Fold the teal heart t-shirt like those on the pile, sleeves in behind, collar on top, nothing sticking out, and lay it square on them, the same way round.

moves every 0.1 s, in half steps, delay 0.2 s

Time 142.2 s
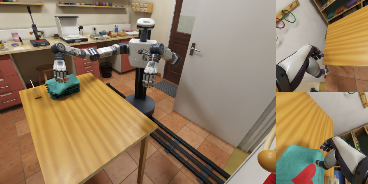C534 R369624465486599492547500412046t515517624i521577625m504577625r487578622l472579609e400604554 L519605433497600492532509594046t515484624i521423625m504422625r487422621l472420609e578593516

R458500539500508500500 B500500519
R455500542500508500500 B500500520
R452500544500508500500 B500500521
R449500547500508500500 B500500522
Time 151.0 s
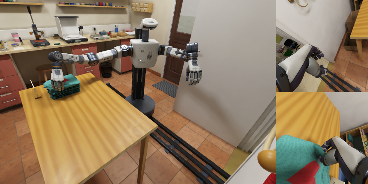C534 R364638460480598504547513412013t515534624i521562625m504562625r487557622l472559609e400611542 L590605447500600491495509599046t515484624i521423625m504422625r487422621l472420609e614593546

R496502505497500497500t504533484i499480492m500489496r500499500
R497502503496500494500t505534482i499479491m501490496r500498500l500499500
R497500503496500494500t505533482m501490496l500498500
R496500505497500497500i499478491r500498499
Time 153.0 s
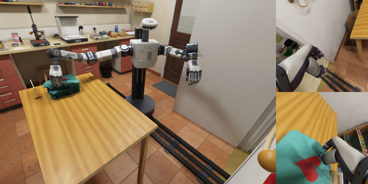C534 R359634467484599500547507412004t515540623i518560626m505558625r487552622l472554609e395611548 L590605447500600491495509599046t515484624i521423625m504422625r487422621l472420609e614593546

hold
hold
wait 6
R499502502
R499506502498500499500
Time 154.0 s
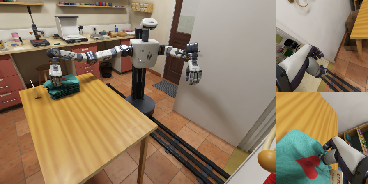C534 R358634468484599501547508412004t515540623i518560626m505558625r488552622l472554609e395611549 L590605447500600491495509599046t515484624i521423625m504422625r487422621l472420609e614593546

R499508502495500496500
R499510502494500494500
R498512499496500494500
R498512499495500496500
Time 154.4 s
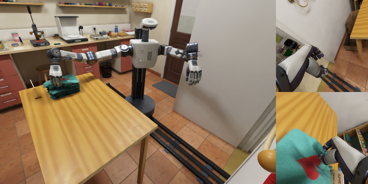C534 R358635468486599498547505412004t515540623i518560626m505558625r488552622l472554609e394612550 L590605447500600491495509599046t515484624i521423625m504422625r487422621l472420609e614593546

R500510500495500496500
R499508502497502497500
hold
hold
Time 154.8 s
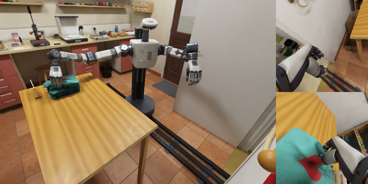C534 R358637468489599495547501412004t515540623i518560626m505558625r488552622l472554609e393613552 L590605447500600491495509599046t515484624i521423625m504422625r487422621l472420609e614593546

hold
hold
R500502500496498494500t505534482
R499500497492498491500t503520491i502485494m500496497r499506501l499506501
R499500496490500491500t500496499i503502498m499507499r499515501l499512501
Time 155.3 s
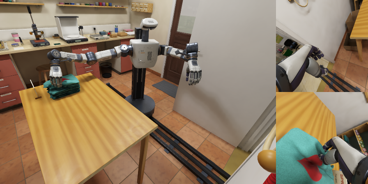C534 R358637468489599494547500412004t515540623i518560626m505558625r488552622l472554609e393614553 L590605447500600491495509599046t515484624i521423625m504422625r487422621l472420609e614593546

R502502494488500490500t500483502i503511500m499513500r500518500l500517500
R501500496488500490500t499480502i502511500m499512500r501512499l501511499
R501498496490500491500t499481501i501510500r501506499l501508499
R499498496492500491500t500486500i500503500m500502500l500504500
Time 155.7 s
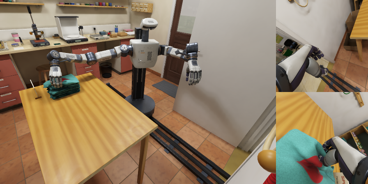C534 R358637467497599486547489412020t515532623i521567625m504568625r487568622l472568610e393615554 L590605447500600491495509599046t515484624i521423625m504422625r487422621l472420609e614593546

R501500496492500493500t500490500l500503500
R501500496494500494500t500493501i500499500
R501500496t500504501i500498500r500496500l500496500
R502502494t501514499i500495499m500498500
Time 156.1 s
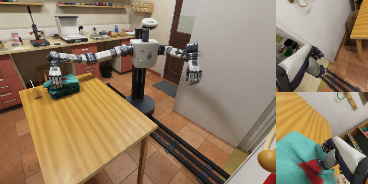C534 R359636466502598480546481413038t515519623i521572625m504572625r488571621l472574609e392616555 L590605447500600491495509599046t515484624i521423625m504422625r487422621l472420609e614593546

Rt501504500i500498500m500499500
R501502496498500499500t501510498i500494499m500495499r500496500l500496500
Rt501511498i500492499m500494499r500496500l500496500
Rt500507498i500495499m500496499l500496500
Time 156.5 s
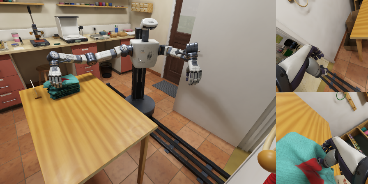C534 R359636465503598479546480413028t515526624i521569625m504570625r488568621l472570609e393616554 L590605447500600491495509599046t515484624i521423625m504422625r487422621l472420609e614593546

Rt500501500i500498500m500498500r500496500l500496500
Rt500497501m500499500r500496500l500496500
Rt500497502m500499501
Rt500497501
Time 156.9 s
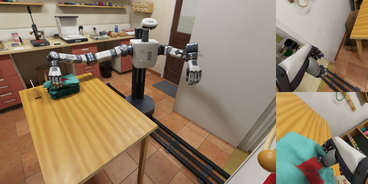C534 R359636465503598479546480414017t516533622i521563624m504565624r488562622l472564609e393616554 L590605447500600491495509599046t515484624i521423625m504422625r487422621l472420609e614593546

Rr500499500l500499500
Rm500499500r500498500l500498500
Rt500506499i500496500m500497500
R499496502501500503500t502519494i499489497m500494498
R499494502503500503500t504532486i499482494m501490496
R499492502505500504500t504533483i499481492m501489495r500498500l500498500
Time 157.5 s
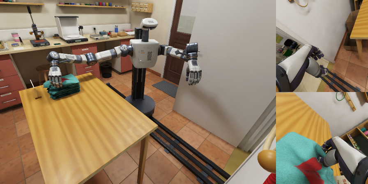C534 R359636465503598479546480414014t515533623i521561625m504563625r488559621l472560609e393616554 L590605447500600491495509599046t515484624i521423625m504422625r487422621l472420609e614593546

R502492501
Ri499481492m500490497r500497500l500498500
Rt504531484i499480492l500498500
R499500502t504531483m500489496r500497500l500498500
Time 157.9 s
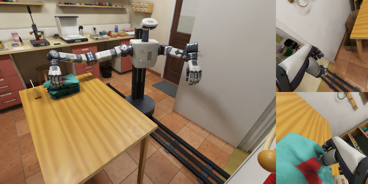C534 R360635465501598481546483413005t516539622i521559624m505559624r488557622l472559609e393615554 L590605447500600491495509599046t515484624i521423625m504422625r487422621l472420609e614593546

Rt504532483i497479492m500488496r500497500l500497500
Rt504533482i496478491m500488495r500497500
Rt504533482m501488495r500497500l500498500
Rt505534481i502476490m501488495l500498500
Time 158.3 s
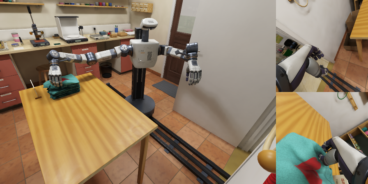C534 R359635465501598481546483413004t516539622i520559625m504558625r488555622l472556609e393615554 L590605447500600491495509599046t515484624i521423625m504422625r487422621l472420609e614593546

Rr500498499
hold
Rt504535481m501488495r500498499l500499500
Rr500498500
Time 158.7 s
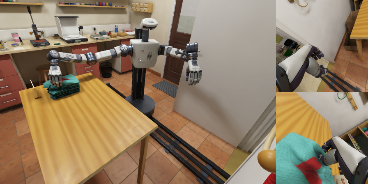C534 R359635465501598481546483413004t517539623i522558625m503557625r488553622l472554609e393615554 L590605447500600491495509599046t515484624i521423625m504422625r487422621l472420609e614593546

Rt503536480i497476489m501487494l500499500
Rr500498500l500499500
hold
R500498500504500506500i499475489
R502494501510500509500
R503490499515500513500t504537480l500499500
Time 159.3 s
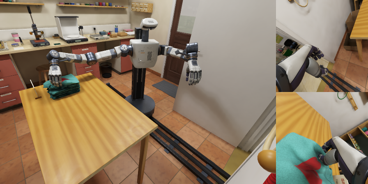C534 R359635465501598481546483413003t516539623i520558626m503556625r487551622l472552609e393615554 L590605447500600491495509599046t515484624i521423625m504422625r487422621l472420609e614593546

R503490499515500518500r500498500
R503492499517500518500m502487494
R503494499519500519500t504538479i498475488
R503494499519500519500
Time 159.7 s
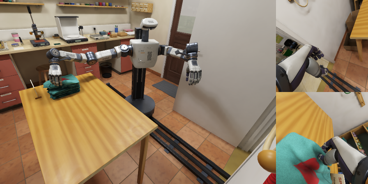C534 R359633466492599490547495412004t517538623i521558626m503556625r487551622l472551609e394613551 L590605447500600491495509599046t515484624i521423625m504422625r487422621l472420609e614593546

R502496501519500521500
R503500499519500521500
R503502499519500521500
R501502498517500518500m500487494r500499499
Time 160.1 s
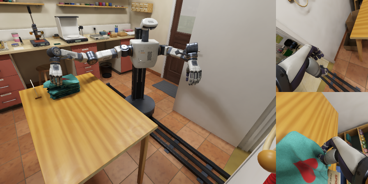C534 R359632466478598504547514413004t517538624i521558626m505556625r487550622l472551609e397610546 L590605447500600491495509599046t515484624i521423625m504422625r487422621l472420609e614593546

R500502500515500518500
R500502500516500516500i498475489l500499500
R503504499513500512500
R503502499508500509500m501487494r500499500
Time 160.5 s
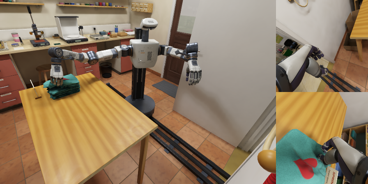C534 R359632466465592516543531416003t517538624i521557626m504555625r487549622l472551609e400608542 L590605447500600491495509599046t515484624i521423625m504422625r487422621l472420609e614593546

Rt504540478i498474488
hold
Rr500498500l500499500
Rm500487493
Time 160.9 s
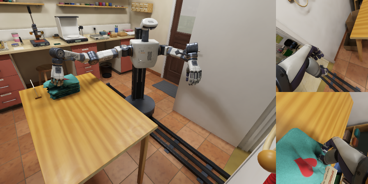C534 R359632466459589522541540418003t517537624i521556626m505555625r487549622l472550609e401608540 L590605447500600491495509599046t515484624i521423625m504422625r487422621l472420609e614593546

R500502500t503541477
R500504500502500501500
R501508498503500503500m500487494
R503510497504498506500
R503510497504498506500
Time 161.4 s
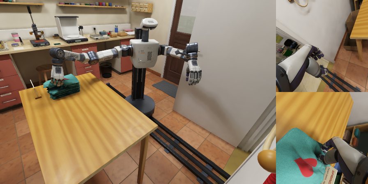C534 R359633466459588523541540418003t518537624i522556626m504555625r487548622l472549609e401608540 L590605447500600491495509599046t515484624i521423625m504422625r487422621l472420609e614593546

R504508495504500506500i497474488
R504506493504500508500
R507506492504500508500m503487494
R507506490506500508500t504542477
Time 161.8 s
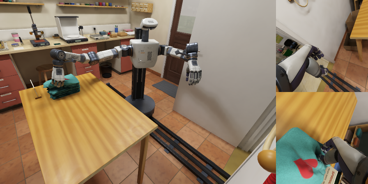C534 R359635466456586525540544420003t517537624i522556626m502554625r487548622l472549609e402608539 L590605447500600491495509599046t515484624i521423625m504422625r487422621l472420609e614593546

R508504488506498506500
R511504485506498506500
R509502486506500508500
R509502486506500508500
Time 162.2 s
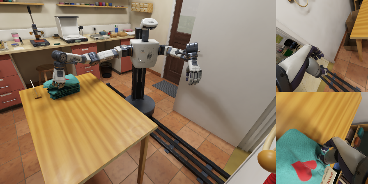C534 R361636464451583528538549422003t518536625i522555626m507554626r487548622l472549609e404608536 L590605447500600491495509599046t515484624i521423625m504422625r487422621l472420609e614593546

R508502488506498506500
R510502488504498506500
R508500488504500508500
R506502489504500508500
